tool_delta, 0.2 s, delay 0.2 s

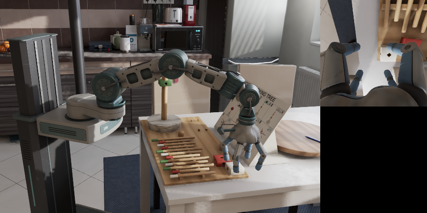R 318 602 1073, 0 100 0, 55 0 84, 102, tips 0 -61 157, 60 0 157, 0 60 158, -60 0 158. Base. Camera 1439, 0 34 94, 100 -1 0

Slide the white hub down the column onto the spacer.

R500501510500500500499t500500500i500500500m500500500r500500500 B500500500
